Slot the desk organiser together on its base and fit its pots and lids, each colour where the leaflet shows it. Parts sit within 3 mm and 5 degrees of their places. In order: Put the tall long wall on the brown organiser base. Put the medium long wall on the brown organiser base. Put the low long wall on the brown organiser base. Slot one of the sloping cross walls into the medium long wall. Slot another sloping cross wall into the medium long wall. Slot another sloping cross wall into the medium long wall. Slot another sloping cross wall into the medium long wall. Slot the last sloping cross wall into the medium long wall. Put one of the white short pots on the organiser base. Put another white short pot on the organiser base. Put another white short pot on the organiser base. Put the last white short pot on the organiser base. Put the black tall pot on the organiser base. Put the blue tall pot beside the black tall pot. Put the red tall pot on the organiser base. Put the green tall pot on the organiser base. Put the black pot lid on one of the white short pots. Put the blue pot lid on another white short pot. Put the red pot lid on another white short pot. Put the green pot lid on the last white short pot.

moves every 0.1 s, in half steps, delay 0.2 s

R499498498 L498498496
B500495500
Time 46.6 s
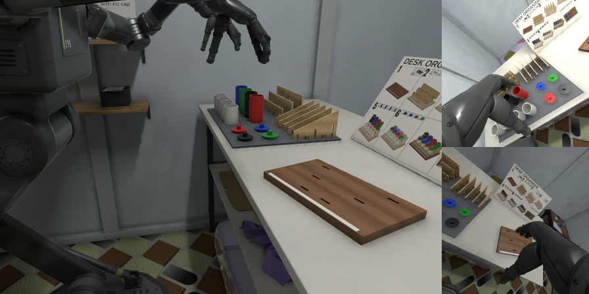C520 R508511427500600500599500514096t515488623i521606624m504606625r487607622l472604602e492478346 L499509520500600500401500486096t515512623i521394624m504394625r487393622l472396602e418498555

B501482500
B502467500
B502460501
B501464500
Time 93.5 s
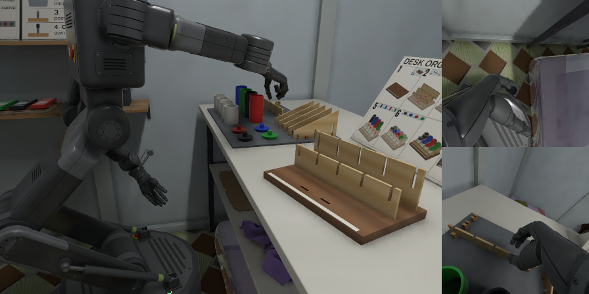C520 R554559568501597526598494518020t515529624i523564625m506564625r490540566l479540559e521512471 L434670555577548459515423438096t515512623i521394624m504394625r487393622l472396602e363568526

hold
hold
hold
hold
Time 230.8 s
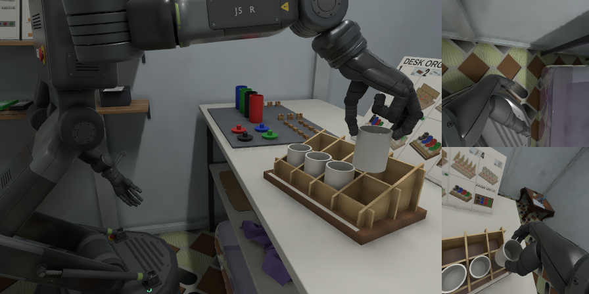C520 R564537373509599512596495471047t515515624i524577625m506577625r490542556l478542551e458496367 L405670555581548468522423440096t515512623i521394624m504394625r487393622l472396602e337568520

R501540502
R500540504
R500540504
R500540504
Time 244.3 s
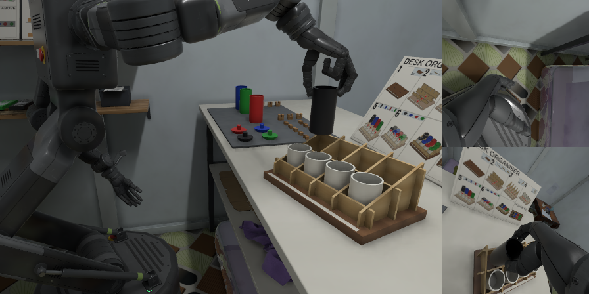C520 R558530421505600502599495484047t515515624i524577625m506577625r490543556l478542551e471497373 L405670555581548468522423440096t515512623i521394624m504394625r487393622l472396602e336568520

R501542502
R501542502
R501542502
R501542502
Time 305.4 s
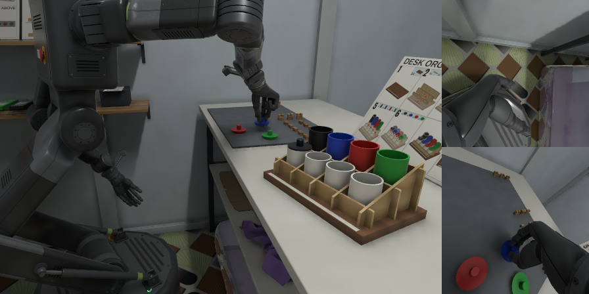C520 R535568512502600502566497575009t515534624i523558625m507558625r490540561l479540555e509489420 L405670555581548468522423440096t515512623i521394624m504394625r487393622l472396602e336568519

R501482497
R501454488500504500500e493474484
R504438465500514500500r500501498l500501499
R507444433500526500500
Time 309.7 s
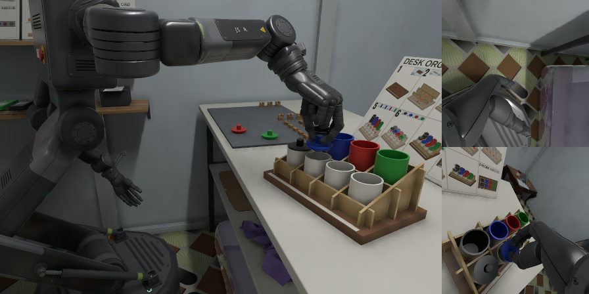C520 R550550401503600498581497441008t515535624i523558625m506558625r490543556l478542551e464501370 L405670555581548468522423440096t515512623i521394624m504394625r487393622l472396602e337568520

R502514504
R502512504
R502508504t500510497
hold
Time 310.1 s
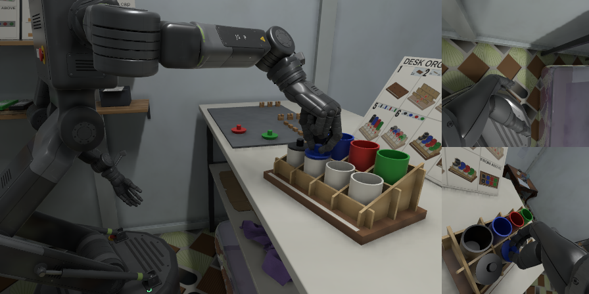C520 R550555401503600499581497441008t515535624i523558625m506558625r490543556l478542551e464501370 L405670555581548468522423440096t515512623i521394624m504394625r487393622l472396602e337568520

hold
Rt500508498i500496498m500496498
Rt500503499i500499499m500498499
Rt500499500i500501500m500501500
Ri499501500m500501500
Rt500498500i500502500m500502500
Rt500497500i500503500m500503500
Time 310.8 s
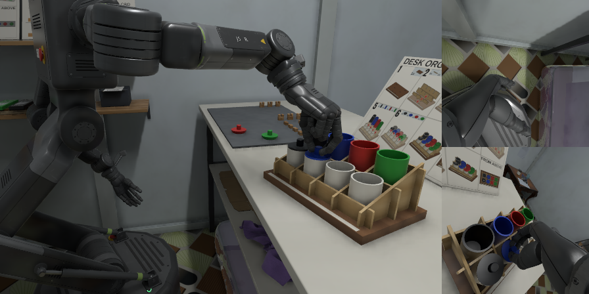C520 R550556401503600499581497441010t515534624i523559625m506559625r490543556l478542551e465501370 L405670555581548468522423440096t515512623i521394624m504394625r487393622l472396602e337568520

Rt500493500i500507500m500507500r500499501l500499501
Rt500491500m500507500r500499502l500499504
Rt500491501i500505500r500498506l500499503
Rt500492501r500499504l501498504
Rt500494501l501499504
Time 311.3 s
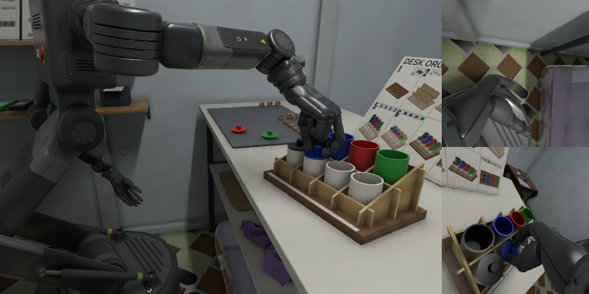C520 R550556401503600499581497441023t515528623i523566625m506566625r490542557l478540554e465501370 L405670555581548468522423440096t515512623i521394624m504394625r487393622l472396602e337568520

R499498503t500495501r500498503l501499504
Rr500498503l500500503
R501496502t500500501i500501500r500500505
R501496502t501507499i500499500m500498500r500501502
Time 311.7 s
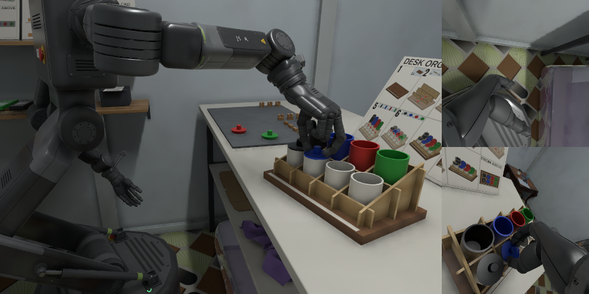C520 R550556401503600499581497441029t515523624i523567625m506567625r490540562l479539558e465501370 L405670555581548468522423440096t515512623i521394624m504394625r487393622l472396602e337568520

Rt501513498i500496500m500496499r500501498l501500497
Rt501514497i499494499m500494498l501501497
Rt499498501i500501501m500502501r500500502l500500501
Rr500500502l500500502
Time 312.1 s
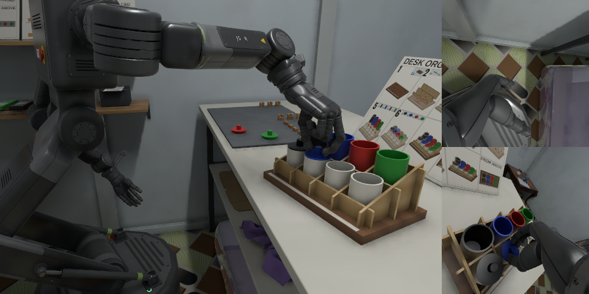C520 R550556401503600499581497441019t516531623i523565625m506565624r490540564l479539558e464501370 L405670555581548468522423440096t515512623i521394624m504394625r487393622l472396602e337568520

Ri501504501
R501480502r500500501l500500501e498508501
R501450502e498510501
R497430519500494500500
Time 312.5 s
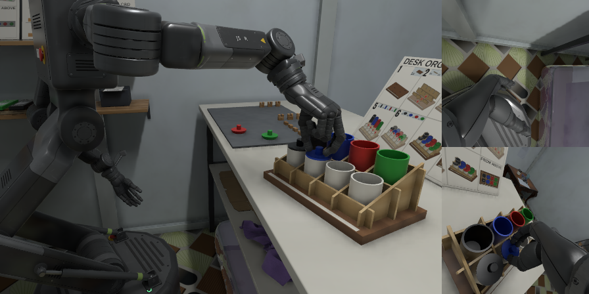C520 R550555401503600498581497441025t515527625i524567626m506567626r490540565l479539559e464501370 L405670555581548468522423440096t515512623i521394624m504394625r487393622l472396602e337568520

R493430547498482501500
R488454576498472501500
R485490594498466501500
R483516604500462500500
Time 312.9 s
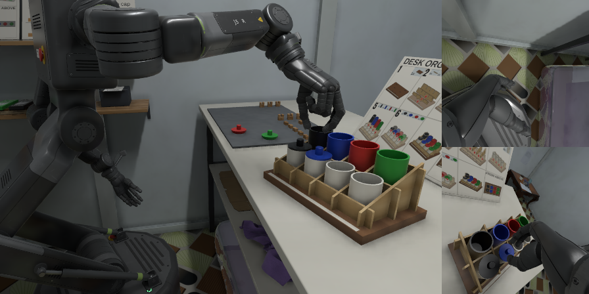C520 R549543406503600498585496448025t515527625i524567626m506567626r490540566l478539560e465501370 L405670555581548468522423440096t515512623i521394624m504394625r487393622l472396602e337568520

R484526606500460500500
R482524607500460500500
R482524607500460500500
R481526605501460502500
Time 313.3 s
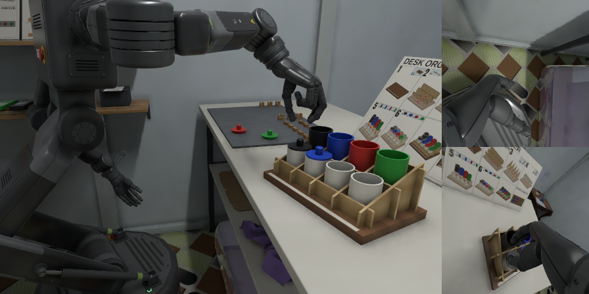C520 R546546427504600498596496472025t515527625i524567626m506567626r490540566l478539560e470498372 L405670555581548468522423440096t515512623i521394624m504394625r487393622l472396602e337568520

R483526604503460501500
R479526606502460499500
R476524603500460500500
R470524603500460500500
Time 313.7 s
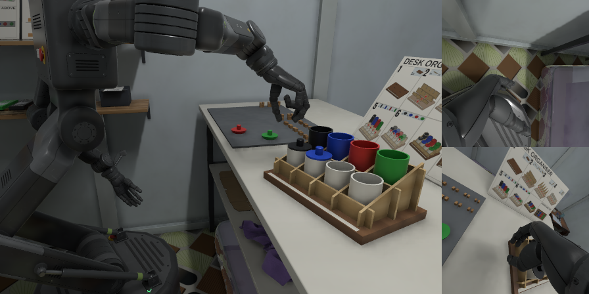C520 R542551448503600500600497501025t515527625i524567626m506567626r490540566l478539560e478494377 L405670555581548468522423440096t515512623i521394624m504394625r487393622l472396602e337568520

R466524601500462500500e547484542
R461526599500462500500e550482548
R456524598502460499500e548480553
R452524598502460499500
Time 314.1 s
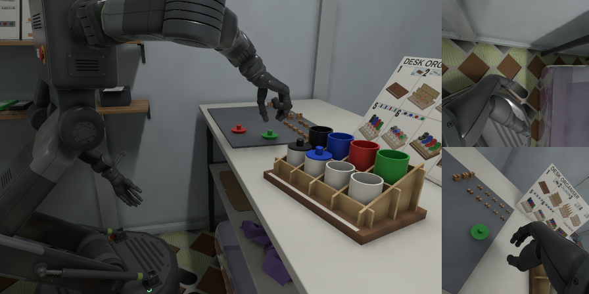C520 R535556469503600500596497528025t515527625i524567626m506567626r490540566l478539560e488491386 L405670555581548468522423440096t515512623i521394624m504394625r487393622l472396602e337568520

R447524598501460502500
R444526600501460502500
R446526599500460500500
R449524591500464500500e540494579
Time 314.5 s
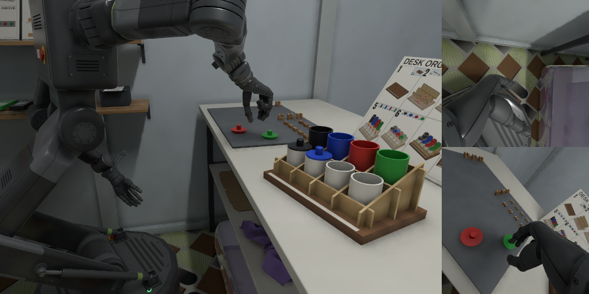C520 R525562489503600501584497554025t515527625i524567626m506567626r490540566l478539560e498488398 L405670555581548468522423440096t515512623i521394624m504394625r487393622l472396602e336568519

R456520579500468500500
R469512558502478499500
R484506529501488502500
hold
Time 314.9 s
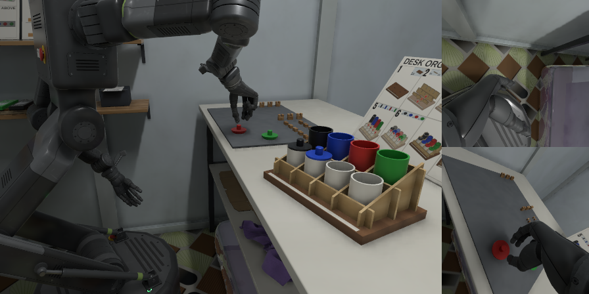C520 R515567506503600502568497573025t515527625i524567626m506567626r490540566l478539560e506487414 L405670555581548468522423440096t515512623i521394624m504394625r487393622l472396602e337568520

R500498500
hold
hold
hold
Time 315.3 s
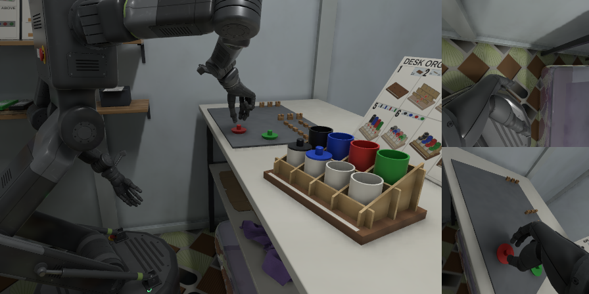C520 R514567508502600502566497575025t515527625i524567626m506567626r490540566l478539560e508487417 L405670555581548468522423440096t515512623i521394624m504394625r487393622l472396602e337568520

R501512502
R501522502
R501530502
R501526502t500504500i500496500m500497500
R500520500t500507500i500494500m500494500
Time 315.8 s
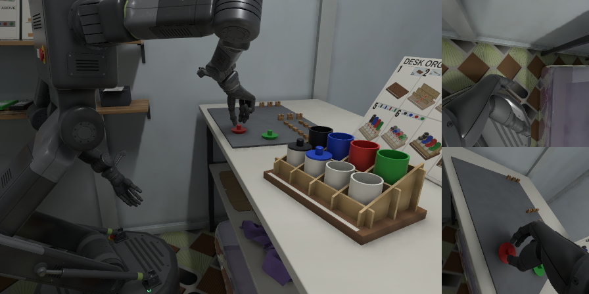C520 R514570508502600502566497575025t515527625i524567626m506567626r490540566l478539560e508489417 L405670555581548468522423440096t515512623i521394624m504394625r487393622l472396602e337568520

R500510500i500494500
R501504502t500506500i500494500m500494500
Rt500505500i500494500m500494500
Ri500494500m500494500
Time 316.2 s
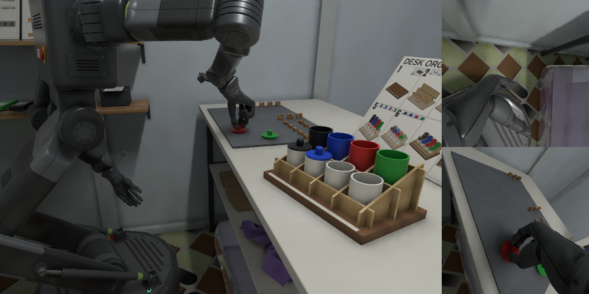C520 R514574508502600502566497575014t515533625i524561626m506562626r490540566l478539560e508491418 L405670555581548468522423440096t515512623i521394624m504394625r487393622l472396602e337568520

Rt500500499m500499499
Rt501507498i499497499m500497498
Rt501513496i498496498m500495497r500500497l501500497
Rt502515496i499495498
